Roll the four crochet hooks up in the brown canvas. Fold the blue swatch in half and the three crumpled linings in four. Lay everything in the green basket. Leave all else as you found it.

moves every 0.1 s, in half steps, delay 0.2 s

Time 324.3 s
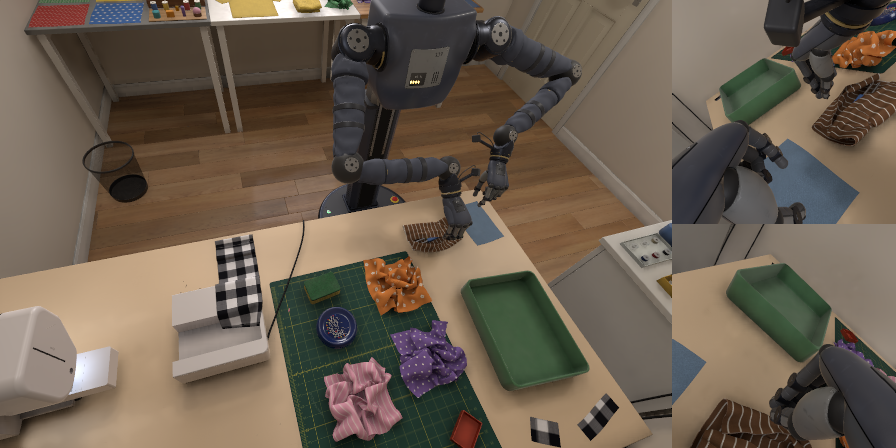C554 R615716400506598483535482408000t514540625i521549625m504550625r488551622l473552610e523668419 L644713435480596483502518598025t515481624i515425625m506457574r490460566l478461560e710641517

R477506530489500497500m500499500
R475506526489500497500t501504499m500499500e481510507
R476512524489500497500t501503499m500499500e479508507
R476516519489500497500t501502499i500499500
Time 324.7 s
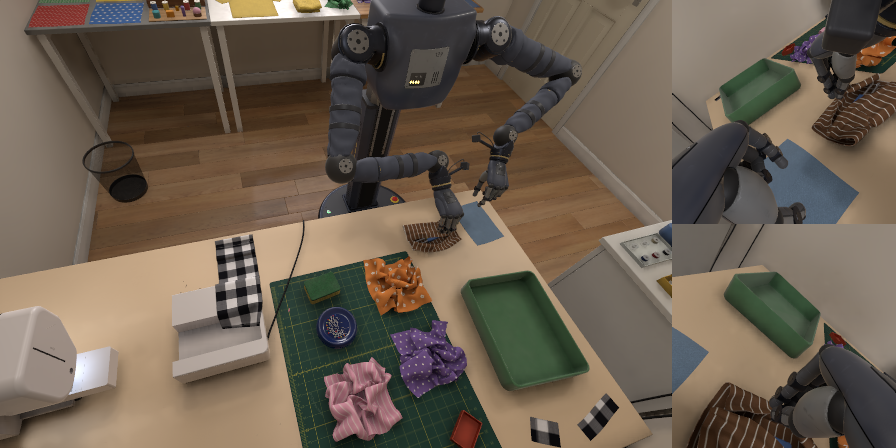C554 R610717406509596475534473410000t514542625i521551626m504551626r488551622l473553610e518671422 L644713435480596483502518598025t515481624i515425625m506457574r490460566l478461560e710641517

R481520512492500497500t501503499
R486522507495500498500t501504499i500498499
R493518504
R496512500499500498500t501504499
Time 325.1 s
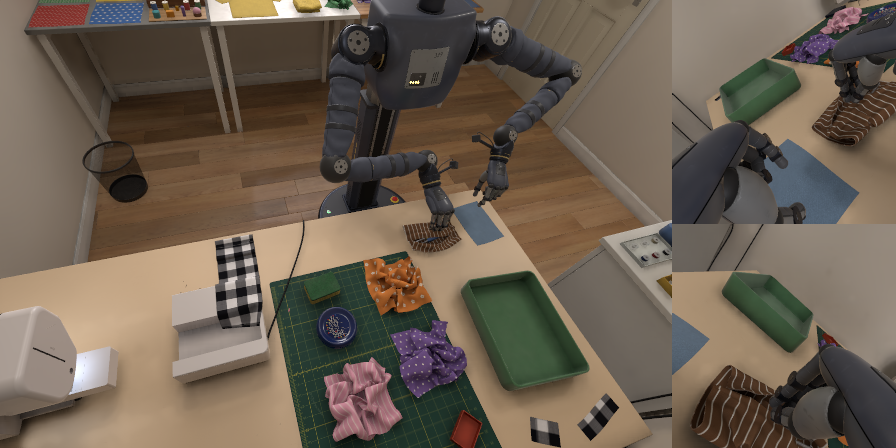C554 R606721409511594469533467412000t514541625i521552626m504550626r488551622l473553610e515673424 L644713435480596483502518598025t515481624i515425625m506457574r490460566l478461560e710641517

R498506496t501504499m500499499
R500502496
R503500492t501504499
R504500487t501505499i499497499
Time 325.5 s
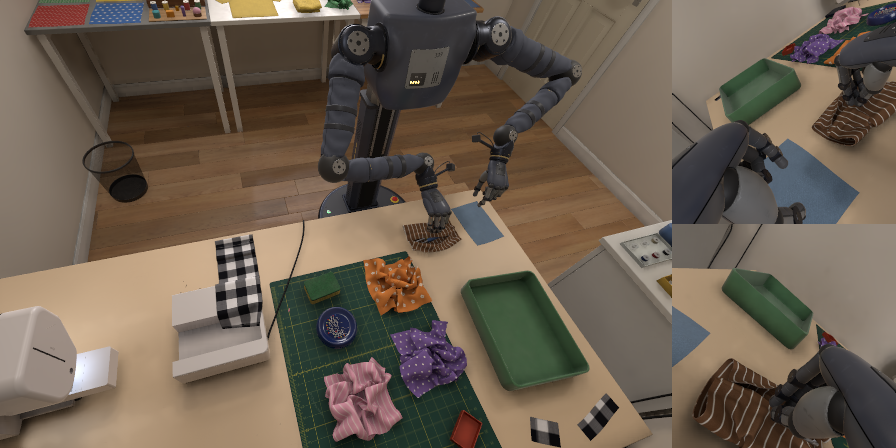C554 R606723408512594468533466412000t514542625i521552626m504550625r488551622l473553610e514673425 L644713435480596483502518598025t515481624i515425625m506457574r490460566l478461560e710641517

R505502484
R506502481t501504499
R506504481i500497499
R504504482t501503499
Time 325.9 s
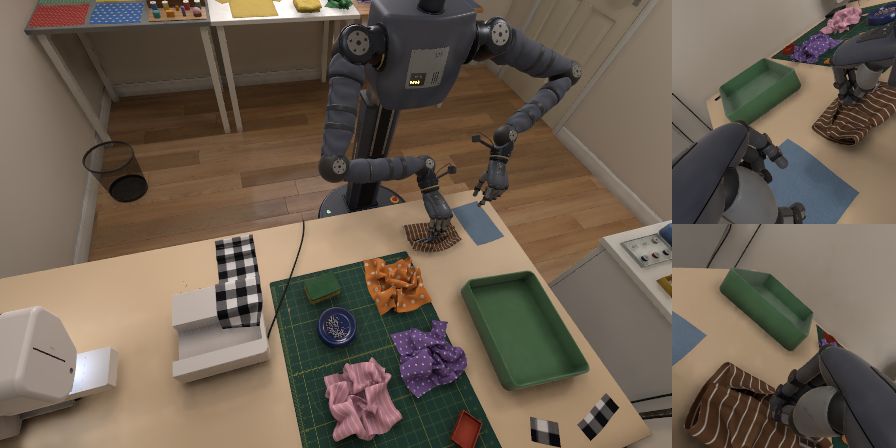C554 R607723405512594468533466412000t514542625i521552626m504551625r488551622l473553610e514673424 L644713435480596483502518598025t515481624i515425625m506457574r490460566l478461560e710641517

R504506482e505492493
R504508482
R505510484t501504499
R503514485
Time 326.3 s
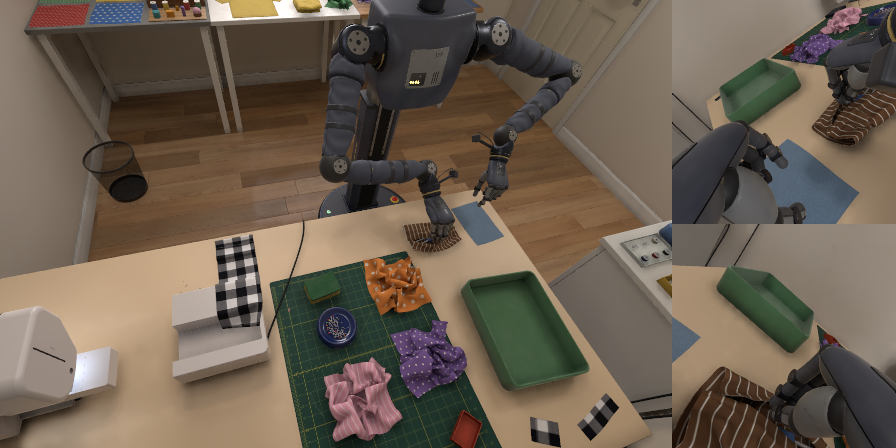C554 R608724401512594468533466412000t514542625i521552626m504551625r488551622l473553610e515672423 L644713435480596483502518598025t515481624i515425625m506457574r490460566l478461560e710641517

R503512485t501508497i499495498m500494499r500496500l500496500
R502510483t502512496i499492498m500493499
R504510482t502513495i499492497m501493498
R504508482
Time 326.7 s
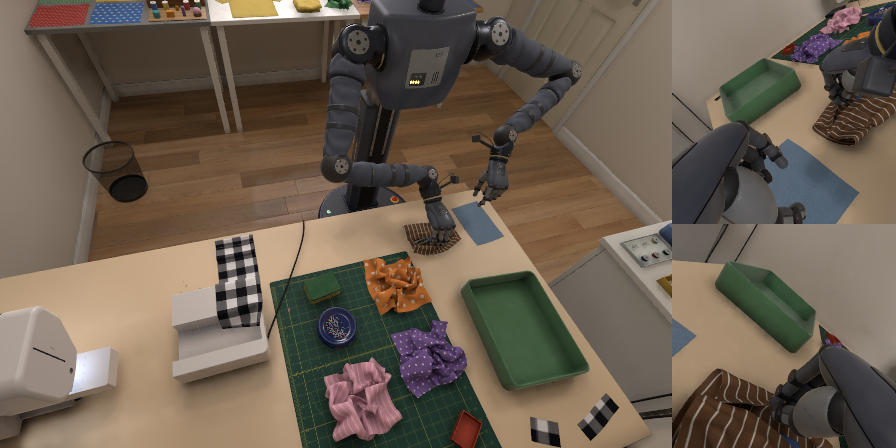C554 R609727398512594468533466412000t514543625i521552626m503548626r488548622l472550610e516672423 L644713435480596483502518598025t515481624i515425625m506457574r490460566l478461560e710641517

R506504481
R506502481
R506500481
R506500481501500502500
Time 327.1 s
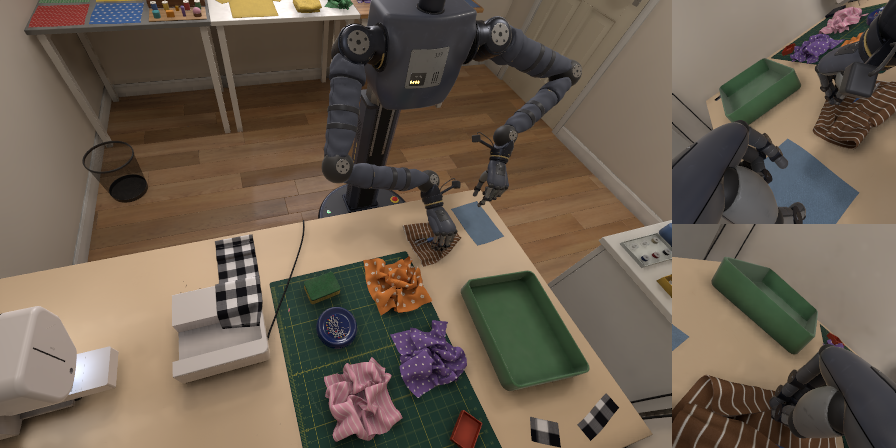C554 R610728394512594468533466412000t514543624i521551626m504548626r488547622l473549610e517671423 L644713435480596483502518598025t515481624i515425625m506457574r490460566l478461560e710641517

R506500481e509490491
R506500481
R505500479
R505500479502500499500
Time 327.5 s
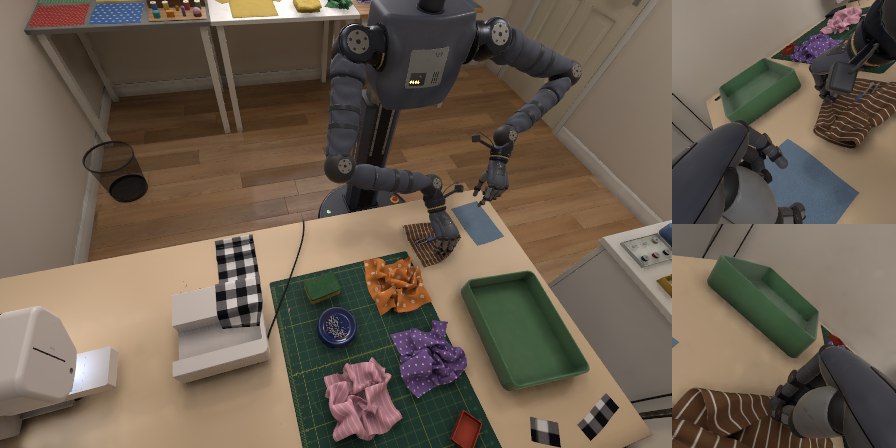C554 R611728390511594469533467412000t514543624i521551626m504548626r488547622l473549610e518670422 L644713435480596483502518598025t515481624i515425625m506457574r490460566l478461560e710641517

R505500479
R508500480
R508500480501500502500
R508500480
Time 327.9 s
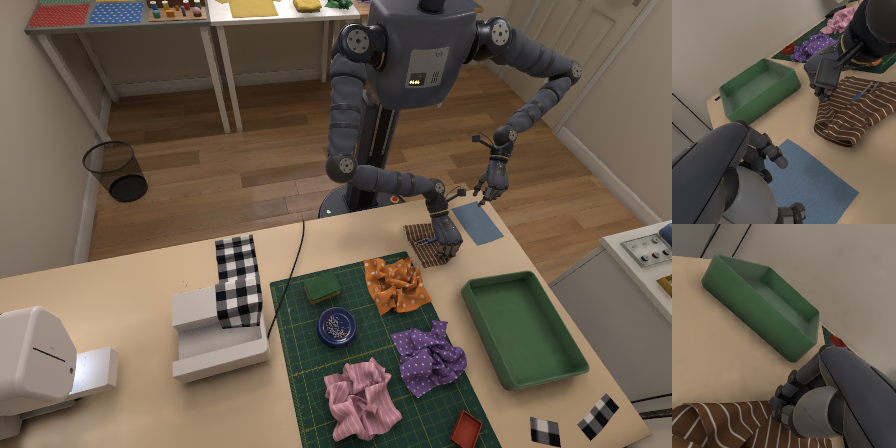C554 R612728386512595470533467411000t514543624i521551626m504548626r488547622l473549610e519669421 L644713436480596483502518598025t515481624i515425625m506457574r490460566l478461560e710641517

R508500480
R506500481502500499500
R505500484
R504500487
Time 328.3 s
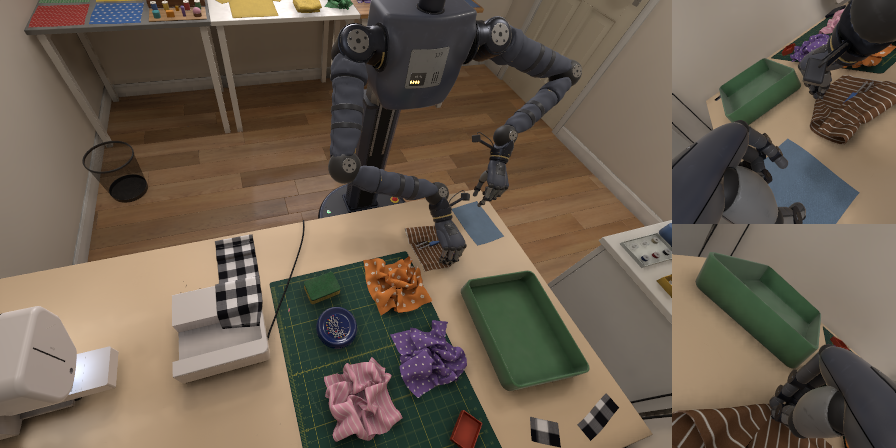C554 R614728381511595471533469411000t514543624i521551626m504548626r488547622l473549610e522668420 L644713435480596483502518598025t515481624i515425625m506457574r490460566l478461560e710641517

R503500489e508492494
R503500492
hold
hold
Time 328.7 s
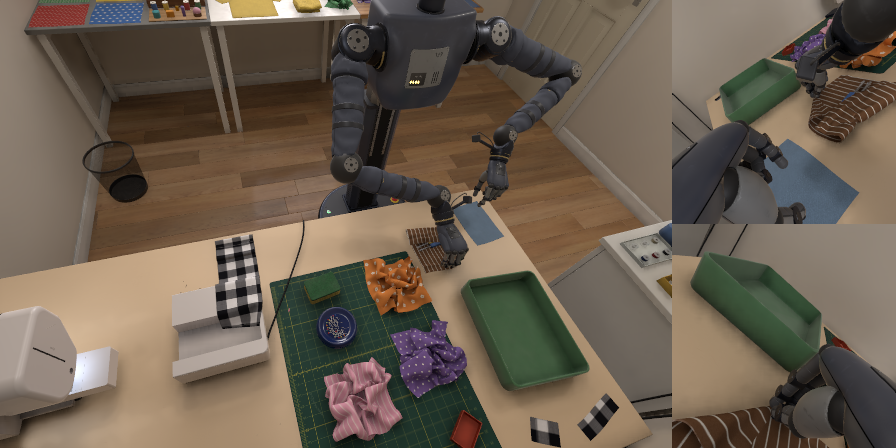C554 R615728379511595471533469411000t514543624i521551626m504548626r488547622l473549610e523667419 L644713435480596483502518598025t515481624i515425625m506457574r490460566l478461560e710641517

hold
hold
R500500500501500502500
hold
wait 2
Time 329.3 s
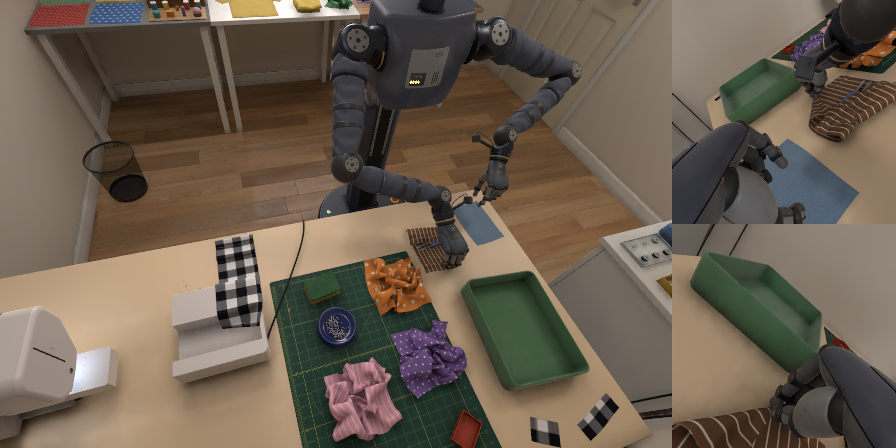C554 R615728378511595471534469411000t514543624i521551626m504548626r488547622l473549610e523667419 L644713435480596483502518598025t515481624i515425625m506457574r490460566l478461560e710641517

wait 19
R500496500
R499492503503500501500
R500484504505500502500
R500478509505500502500
R500476513508496503500
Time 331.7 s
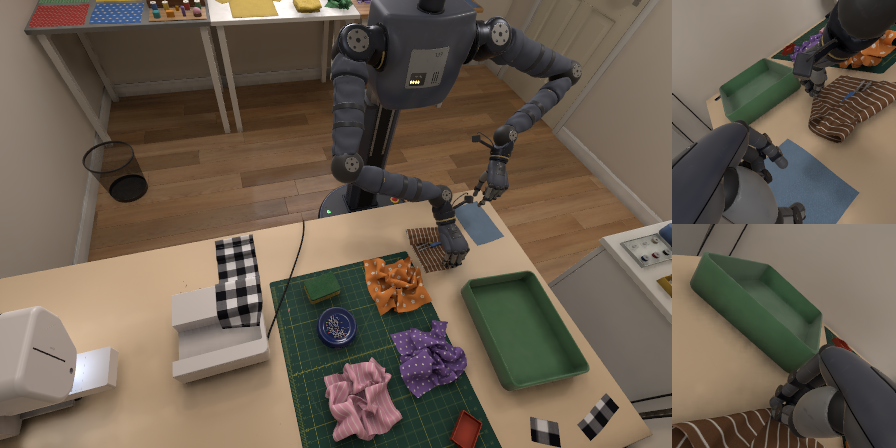C554 R615727379510596473534471410000t514543624i521551626m504548626r488547622l473549610e523666418 L644713435480596483502518598025t515481624i515425625m506457574r490460566l478461560e710641517

R501478520509494504500
R504482525507492505500
R505486531506492503500
R503488532508490503500t501502499i500498499m500502499r500504500l500504500
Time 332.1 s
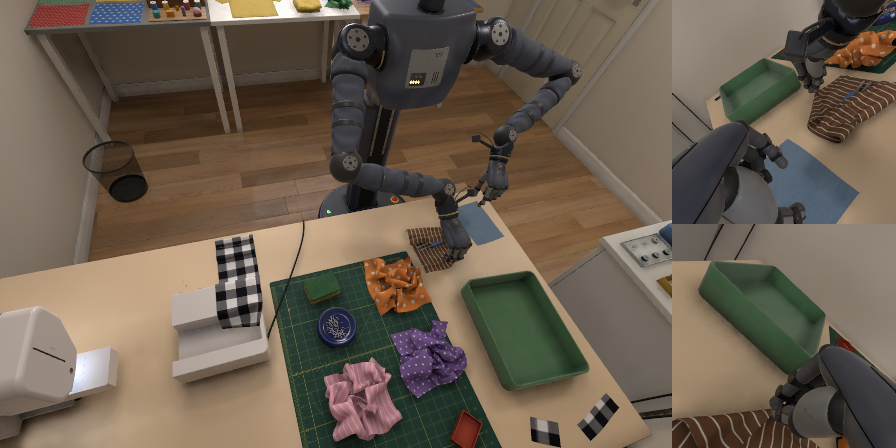C554 R615722383508597479538477410000t514543624i521551626m504548626r488547622l473549610e522664416 L644713435480596483502518598025t515481624i515425625m506457574r490460566l478461560e710641517

R505492531508490503500t500500499i500499499m499503499
R507498530509488504500t500501499e503490492
R509506529509486504500t501504498i500497499m500500499
R509516522509486504500t501505499m500499500
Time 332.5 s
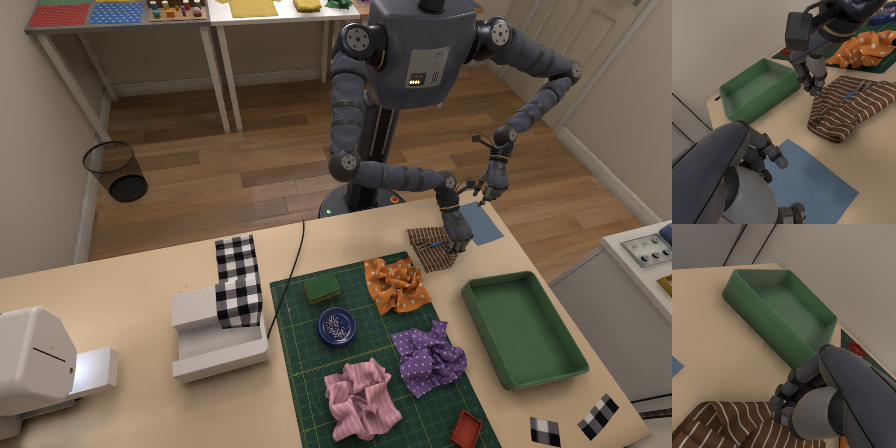C554 R616721391508599485545483412000t514542624i521552625m504550625r488551622l473552610e521663416 L644713436480596483502518598025t515481624i515425625m506457574r490460566l478461560e710641517

R509524518509486504500
R506526511506488503500
R502524504504492503500
R500518500503494501500
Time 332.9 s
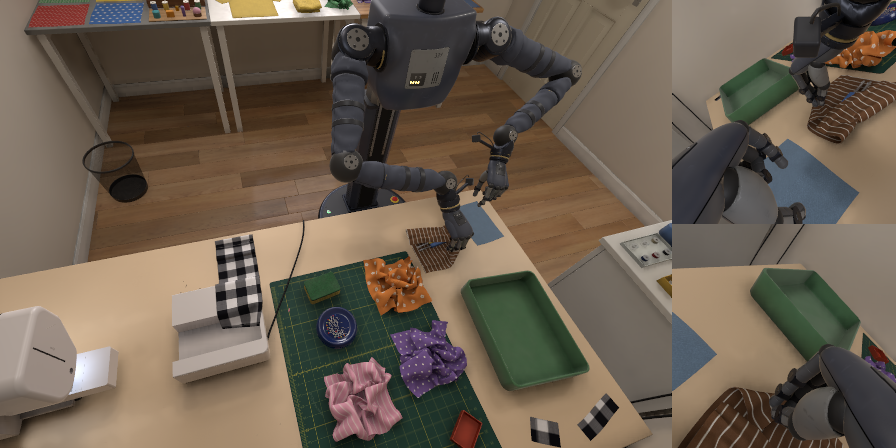C554 R618725394506599491554490417000t514543624i522552626m504550625r488551622l473553610e522663415 L644713435480596483502518598025t515481624i515425625m506457574r490460566l478461560e711641517

R500512500501496502500
R502506499t501506498i499495499m501494499r500496500l500496500
R505500497500500500500t501511497i499493498
R508498494t502513496i499492497m501493498
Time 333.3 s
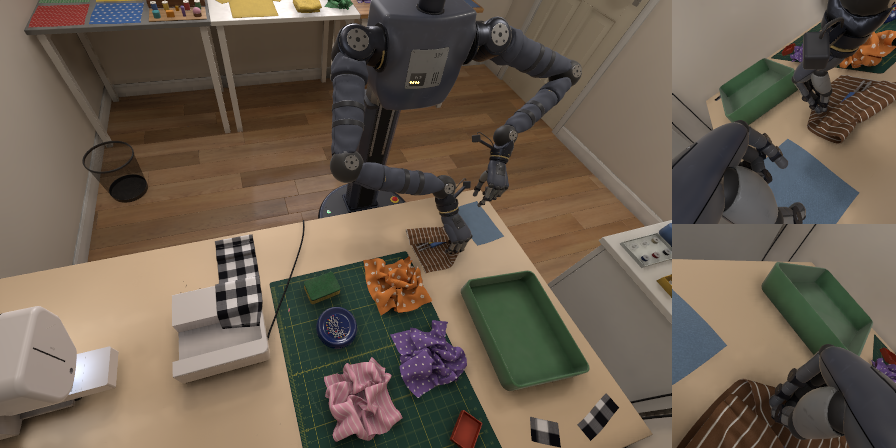C554 R618728395505600493557491418000t514543624i522552626m504550626r488551622l472552610e523663416 L644713435480596483502518598025t515481624i515425625m506457574r490460566l478461560e711641517

R510498493i499492497
R511500492
R513500491
R515500490
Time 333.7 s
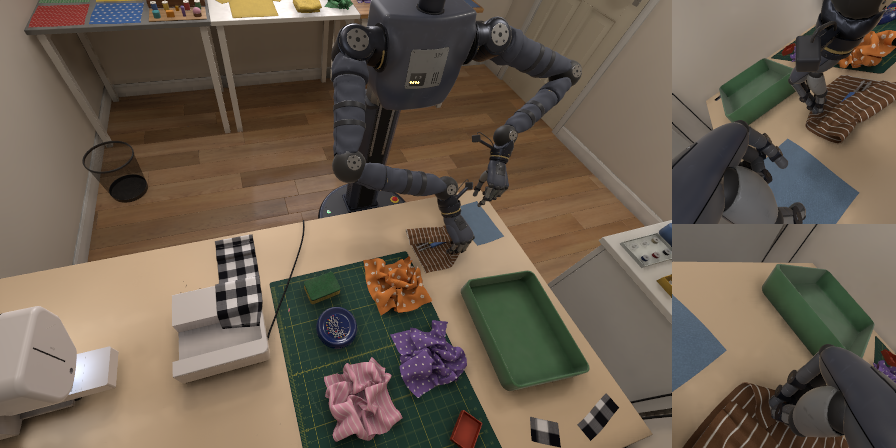C554 R620728393505600493557491418000t514544624i521552626m504548626r488547622l473549610e525663416 L644713435480596483502518598025t515481624i515425625m506457574r490460566l478461560e711641517

R515500490
R515500490e516492496
R515498490
R515498490
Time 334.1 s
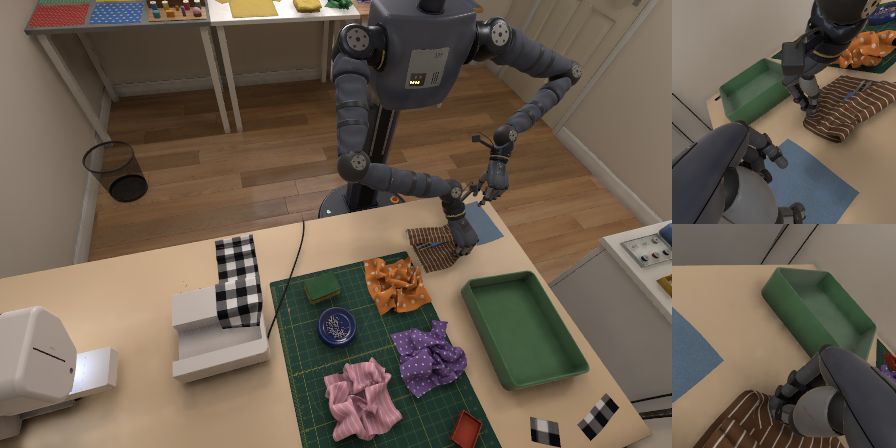C554 R623728391505600493557491418000t514544624i521552626m504548626r488547622l473549610e528662415 L644713435480596483502518598025t515481624i515425625m506457574r490460566l478461560e711641517

R514500488
R515500490
R515500490
R515500490
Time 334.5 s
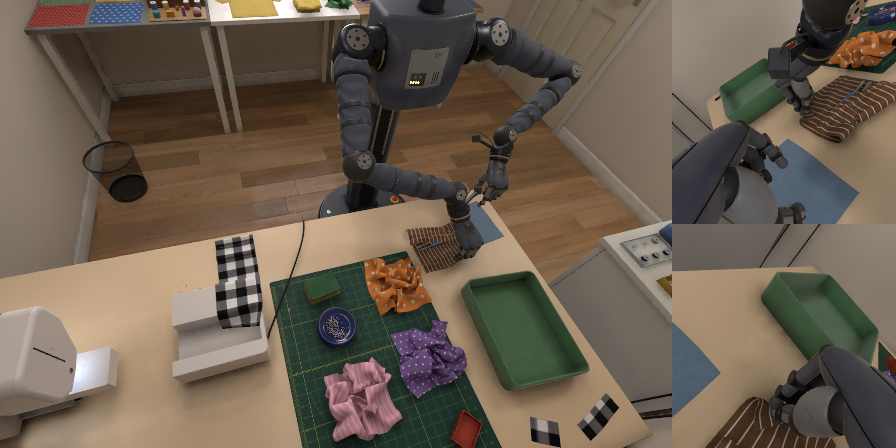C554 R627728389505600493557491418000t514544624i521552626m504548626r488547622l473549610e532662415 L644713435480596483502518598025t515481624i515425625m506457574r490460566l478461560e711641517

R514500488
R515500490
R513502491
R515500490
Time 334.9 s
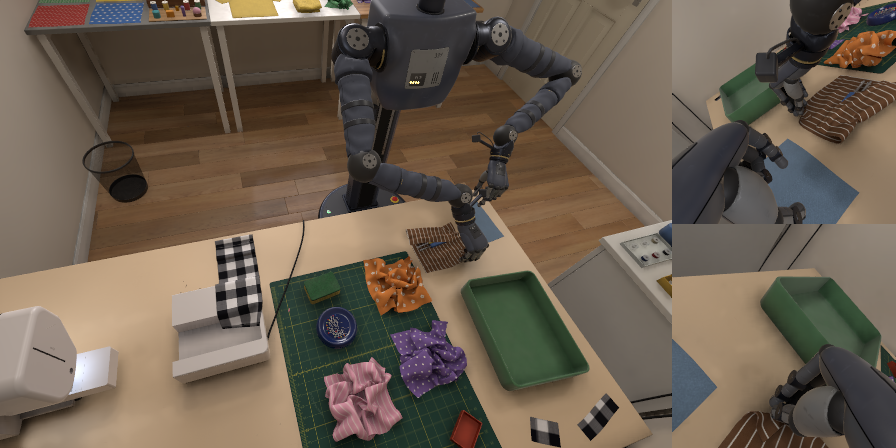C554 R630728386505600493557491418000t514544624i521552626m504548626r488547622l473549610e535661416 L644713435480596483502518598025t515481624i515425625m506457574r490460566l478461560e711641517

R515500490
R514500488
R515500490
R513498491
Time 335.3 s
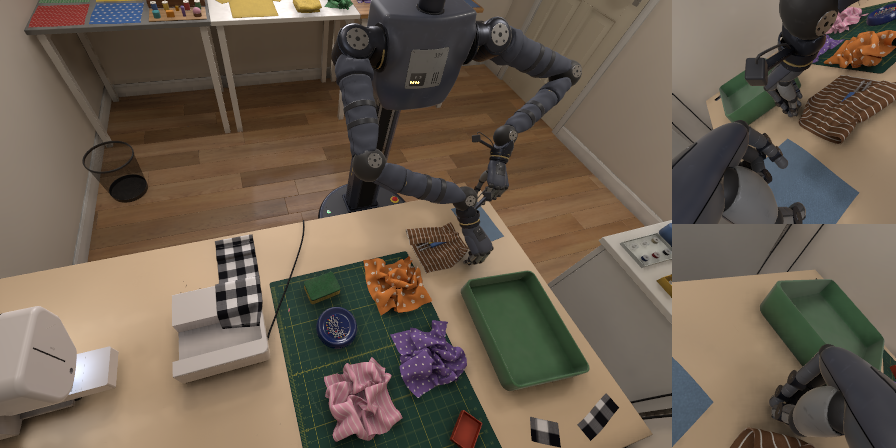C554 R633728384505600493557491418000t514544624i521552626m504548626r488547622l473549610e539661416 L644713435480596483502518598025t515481624i515425625m506457574r490460566l478461560e711641517

R510498493t501499500i500499499m500502499r500504500l500503500
R509498495l500504500
R504500495t501500500i500498499
Rt501504499i499496499m500500499
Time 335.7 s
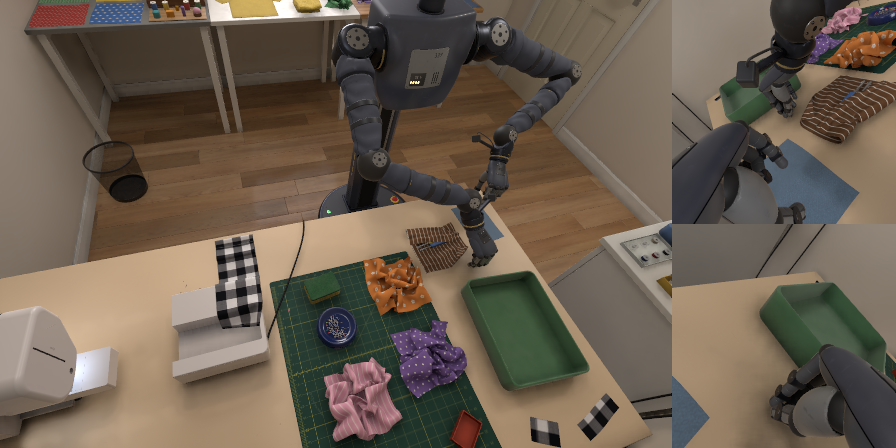C554 R636728382505600493557491418000t515542625i522552626m504550626r488550622l473551610e541661417 L644713435480596483502518598025t515481624i515425625m506457574r490460566l478461560e711641517

R500500500t501505498
hold
Rt500503499i500497499
R500500500
Rm500499500
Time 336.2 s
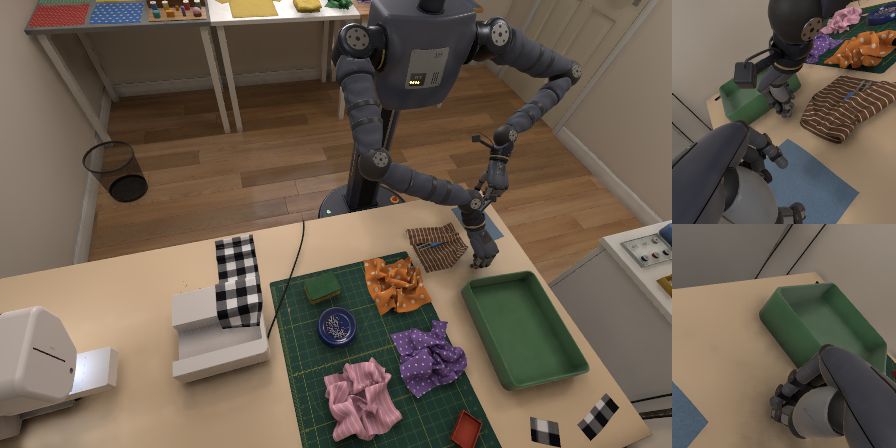C554 R636728382505600493557491418000t514543624i521552626m504550625r488551622l472553610e542661417 L644713435480596483502518598025t515481624i515425625m506457574r490460566l478461560e711641517

Ri500497499
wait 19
Rt500502499
hold
hold
R498494501t500503499
R498490501500498500500
R496482500
R490478503500496500500e485484488
R483476507499492498500
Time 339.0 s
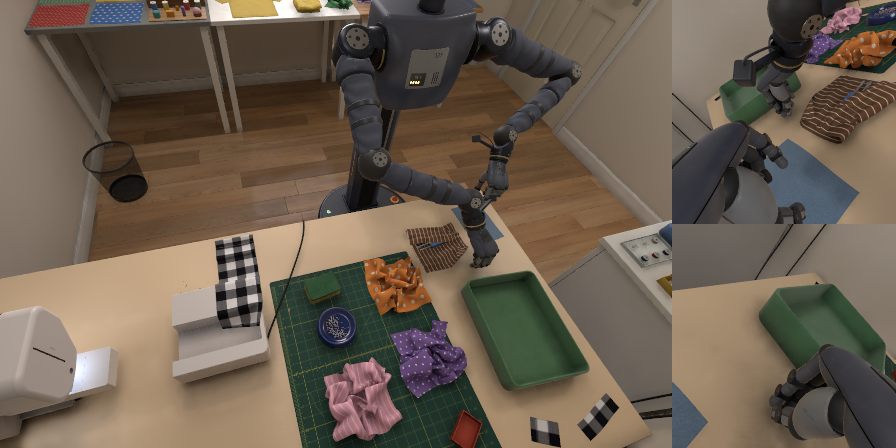C554 R636727382505600493557491418000t514543624i522552626m504550625r488551622l472553610e541660416 L644713435480596483502518598025t515481624i515425625m506457574r490460566l478461560e711641517

R476480510499490498500
R471484513499490498500
R469488514499492498500
R467492515497492499500
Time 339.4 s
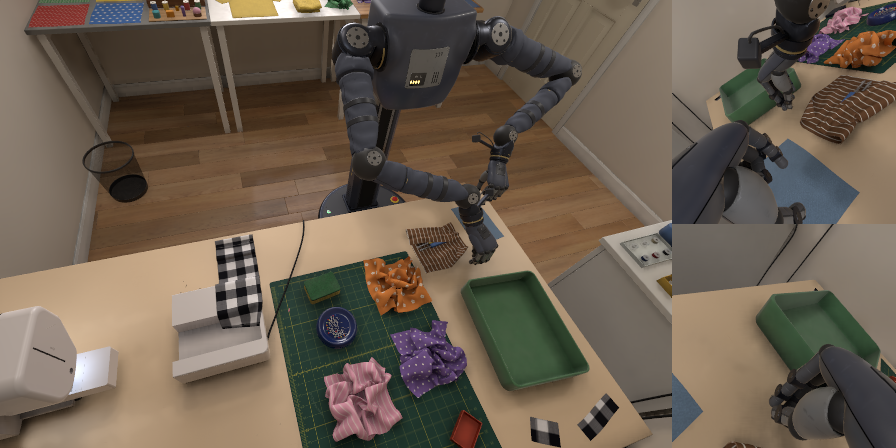C554 R632722384506600492562490422000t514543624i522552626m504550625r488551622l472553610e533657413 L644713435480596483502518598025t515481624i515425625m506457574r490460566l478461560e710641517

R465496516497492499500
R465498516499492498500
R464500514499490498500
R466506513499490498500
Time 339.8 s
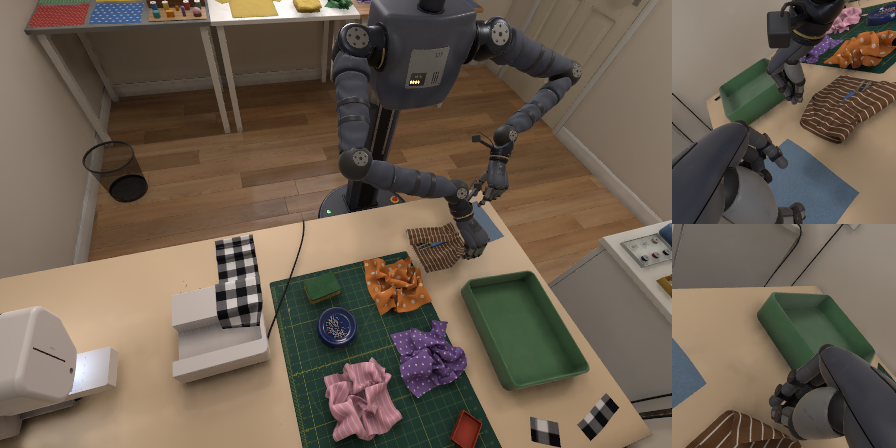C554 R625720387508599491566488426000t514543624i522552626m504550625r488551622l472553610e524657412 L644713435480596483502518598025t515481624i515425625m506457574r490460566l478461560e710641517

R466510513499490498500e462496500
R470516511498488496500e462498502
R472520508496488497500
R482526505496492497500t501504499
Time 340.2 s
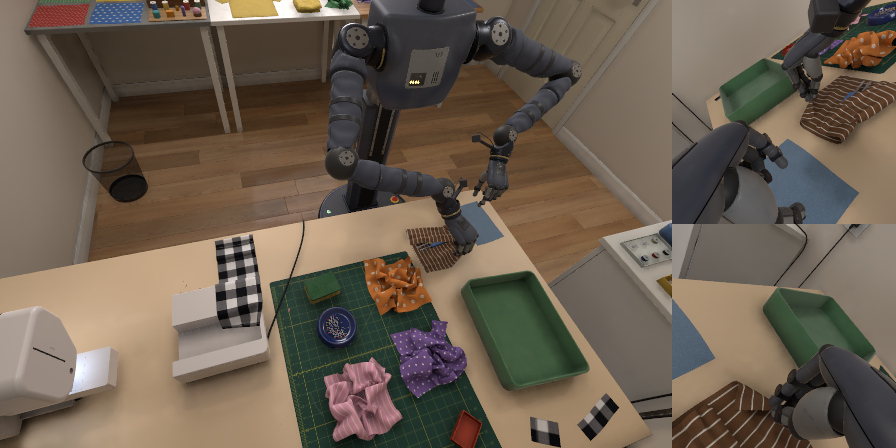C554 R617722390510599490571486431000t514543624i522552626m504550625r488551622l472553610e515657413 L644713435480596483502518598025t515481624i515425625m506457574r490460566l478461560e710641517

R494524501498494496500
R499520498
R499514498t500503499
R502506499t501506498i499495498m500495499r500496500l500496500
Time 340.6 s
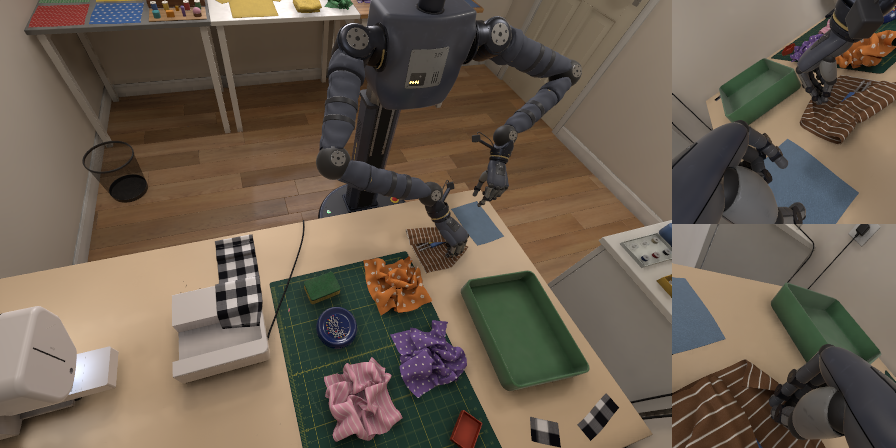C554 R615727391513599489575483436000t515543624i522552626m504550625r488551622l472553610e513659414 L644713435480596483502518598025t515481624i515425625m506457574r490460566l478461560e710641517

R504500495t501511496i499493497m500493498
R508498494t502513496i499492497
R510500493
R512500494
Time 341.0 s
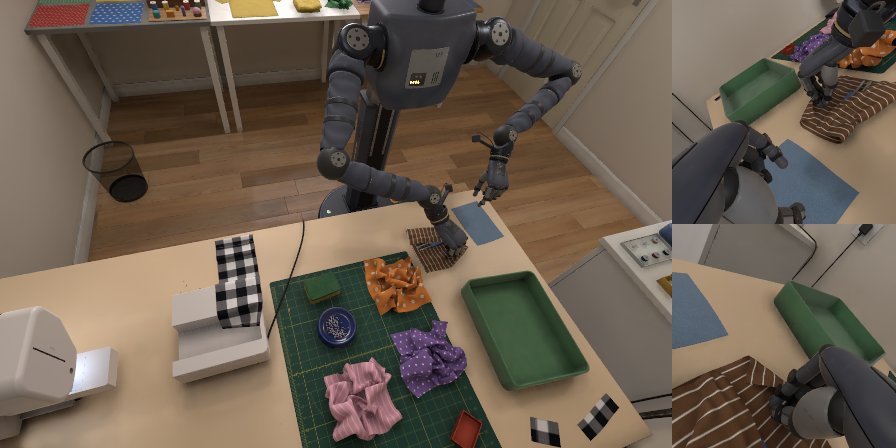C554 R615728390513599489575483436000t514543624i522551626m504548626r488548622l472549610e514660414 L644713435480596483502518598025t515481624i515425625m506457574r490460566l478461560e710641517

R514500493
R516500492
R514500493
R514498493
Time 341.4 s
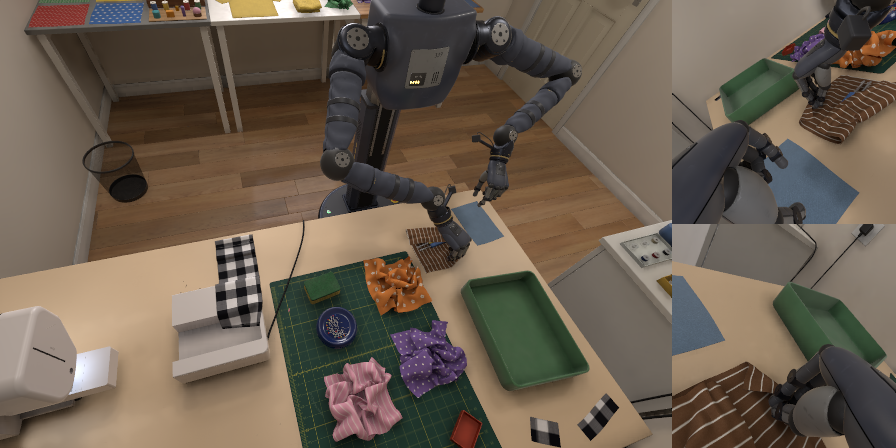C554 R618728388513599489575483436000t515545624i522552626m503548626r488547622l472549610e517660414 L644713435480596483502518598025t515481624i515425625m506457574r490460566l478461560e710641517

R517498493i498492497
R517500493
R517500493
R517500493
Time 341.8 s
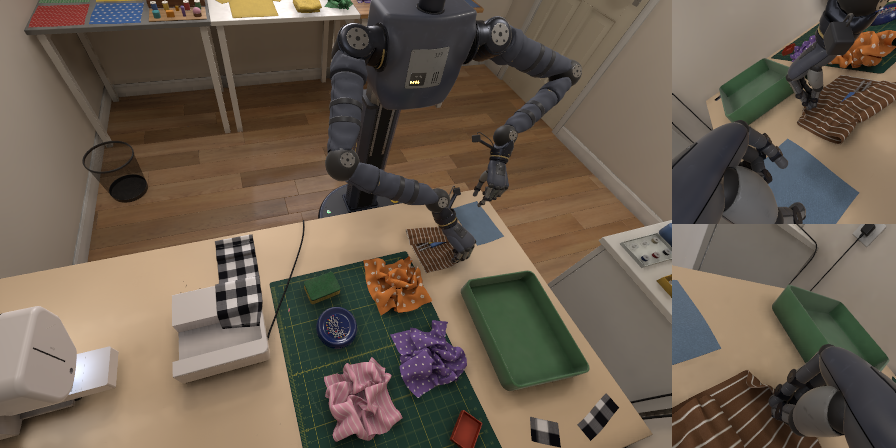C554 R621728387513599489575483436000t515544624i522552626m503548626r488547622l472549610e520660414 L644713435480596483502518598025t515481624i515425625m506457574r490460566l478461560e710641517

R514500493
R515500494
R516498496
R518498495e519494497
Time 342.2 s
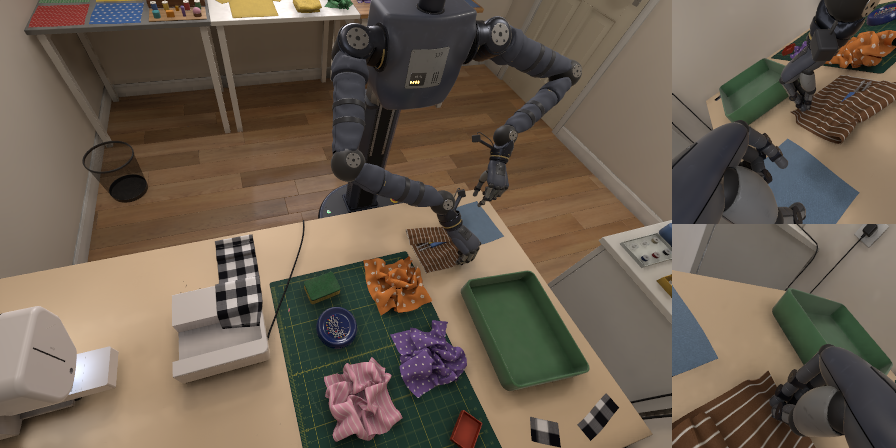C554 R625728385513599489575483436000t514544624i521552626m503548626r488547622l472549610e524660414 L644713435480596483502518598025t515481624i515425625m506457574r490460566l478461560e710641517

R517500493e519494497
R518500495e518496500
R516500496
R517498498
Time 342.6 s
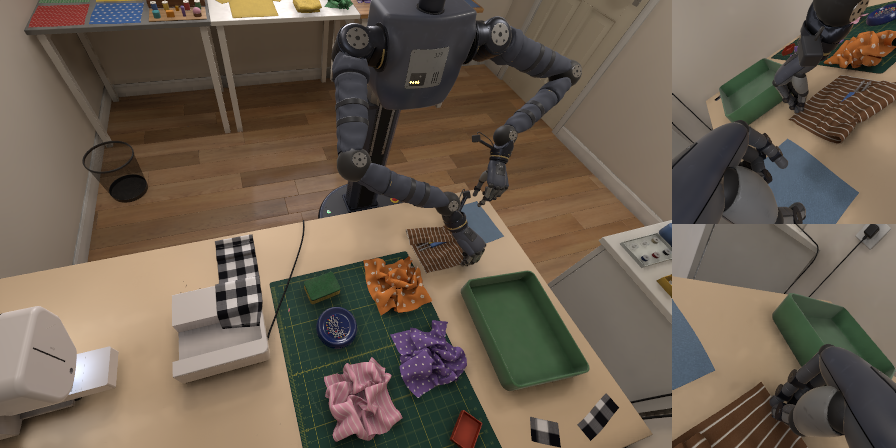C554 R628728384513599489575483436000t514544624i521552626m503548626r488547622l472549610e528659413 L644713435480596483502518598025t515481624i515425625m506457574r490460566l478461560e710641517

R516500496
R516500496
R516500496
R516500496
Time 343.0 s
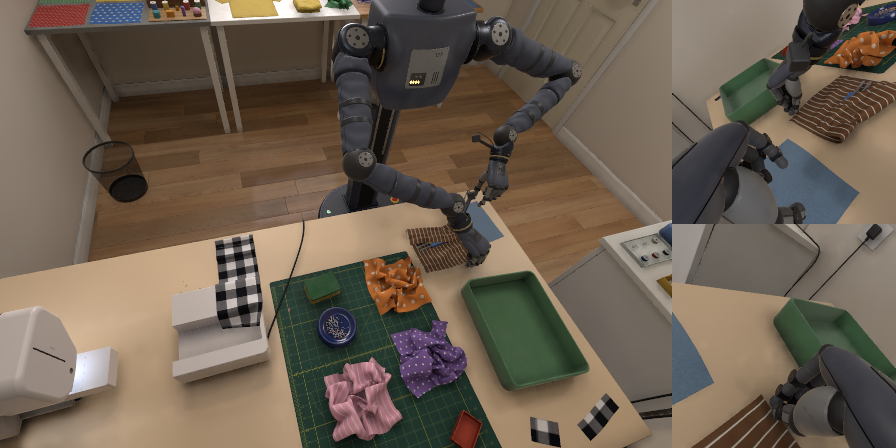C554 R632728383513599489575483436000t514544624i521552626m503548626r488547622l472549610e531659414 L644713435480596483502518598025t515481624i515425625m506457574r490460566l478461560e710641517

R517498498
R515498499
R512500498
R510500497t501499500i500498499m501503499r500504500l500504500
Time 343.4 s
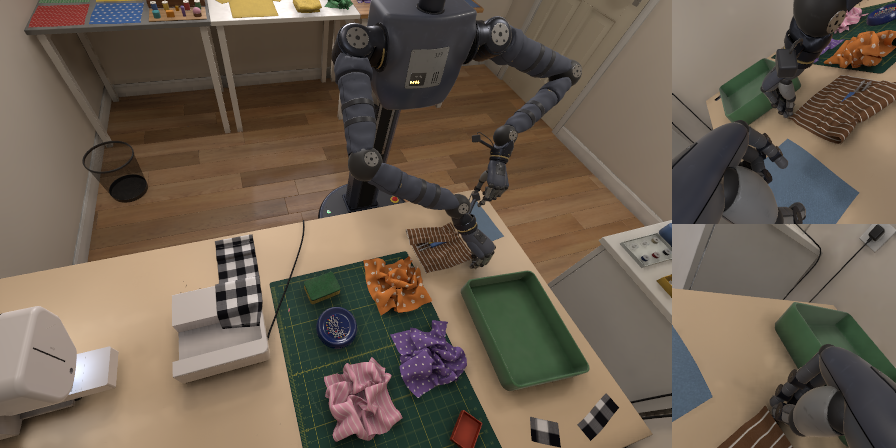C554 R636728383513599489575483436000t514544624i521552626m503548626r488547622l472549610e536659414 L644713435480596483502518598025t515481624i515425625m506457574r490460566l478461560e710641517

R506500499
Rm500502500
R500500500t500503498i500497499m500499500
Rt501504498i500496499
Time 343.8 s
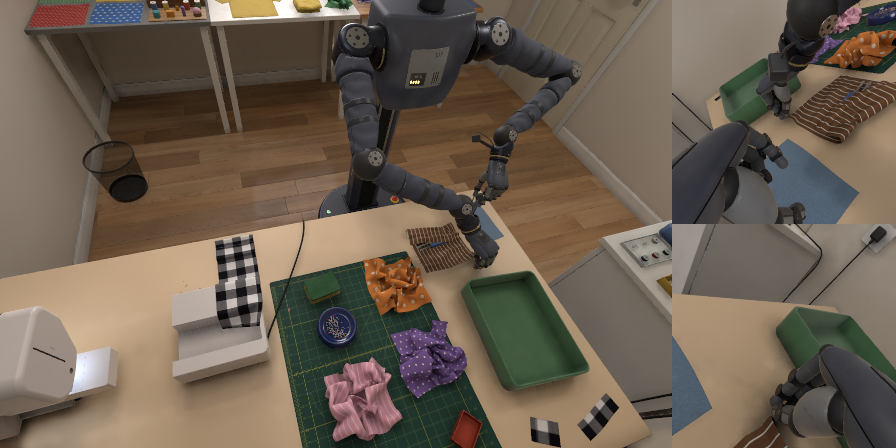C554 R638728382513599489575483436000t515543625i521553626m504551625r488550622l472552610e537659414 L644713435480596483502518598025t515481624i515425625m506457574r490460566l478461560e710641517

hold
Rt501504499m500499499
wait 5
Ri500497499
R500498500t500503499i500498499l500501500
R498492501t500497500i500503500m500505500r500505500l500505500
R498484501t500488500i500513501m500512501r500508499l500510500
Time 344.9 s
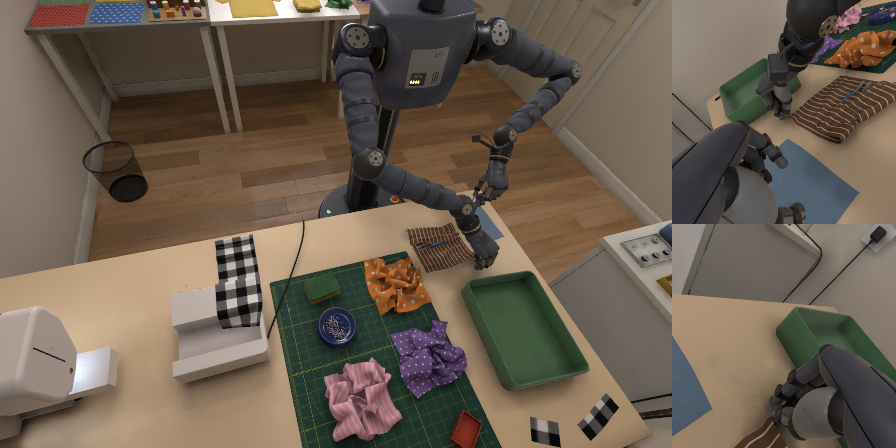C554 R638728382513599489575483436000t514543624i522552626m504550625r488551622l472553610e537659414 L644713435480596483502518598025t515481624i515425625m506457574r490460566l478461560e710641517

R496476502t500484500i500515501m500511500r500513500l499513500
R491470505500502500500i499511499m500511500r500509500l499511500
R482470509501512502500i499505499r500508500l500507500e482490491
R474474516504520503500e481494494
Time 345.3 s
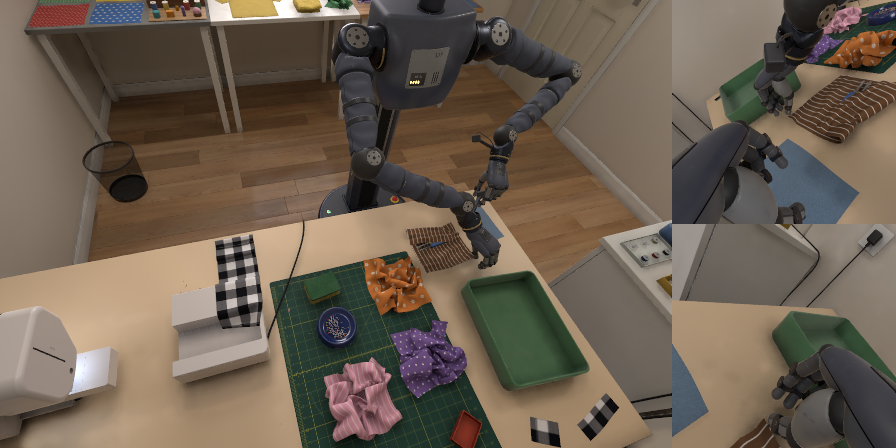C554 R637723383513599489574483436019t514529624i522565626m504562625r488563622l471566610e535657413 L644713435480596483502518598025t515481624i515425625m506457574r490460566l478461560e710641517

R467478519504524503500t501500500i499500500e478500496
R464482521504522503500i500499500
R461484520505520504500
R461486520505520504500
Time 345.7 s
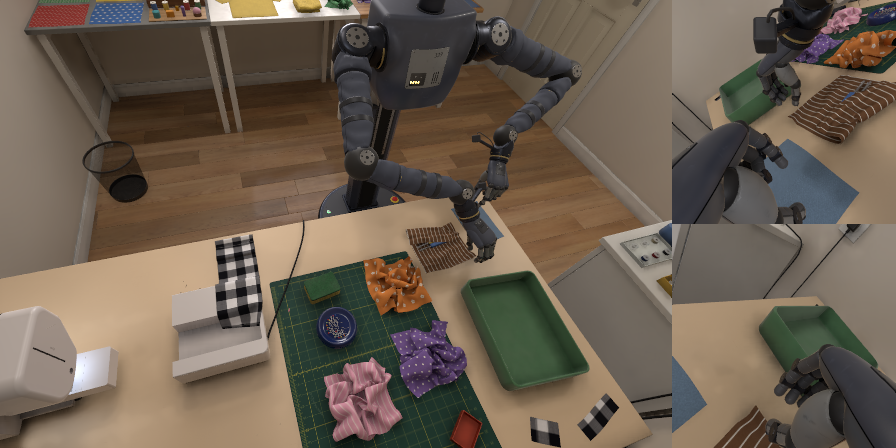C554 R630718386510599489563486424023t515527624i521566625m504565625r488567621l472568610e530657412 L644713436480596483502518598025t515481624i515425625m506457574r490460566l478461560e711641517

R460492523504520503500
R461494525504518503500
R459494521505520504500
R459498521505520504500
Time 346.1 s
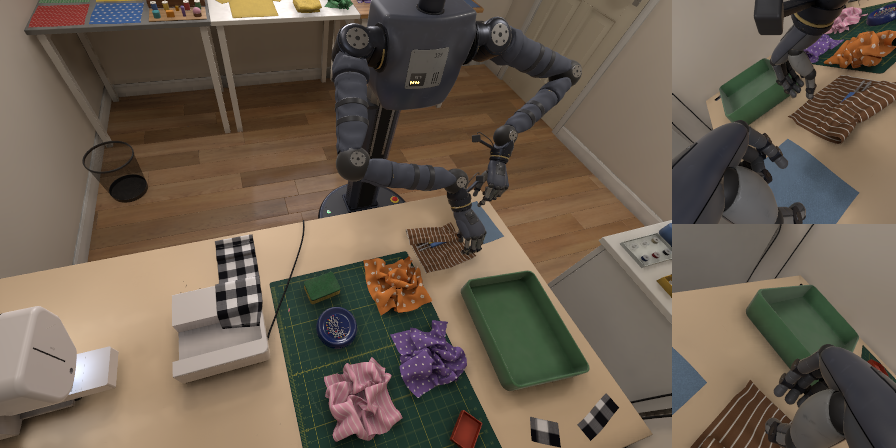C554 R622716391507599491553489416023t515527624i521566625m504565625r488567621l472568610e526658413 L644713435480596483502518598025t515481624i515425625m506457574r490460566l478461560e711641517

R460504523507520505500
R462506522509518504500e488502502
R467508519509516504500
R473510514507514505500
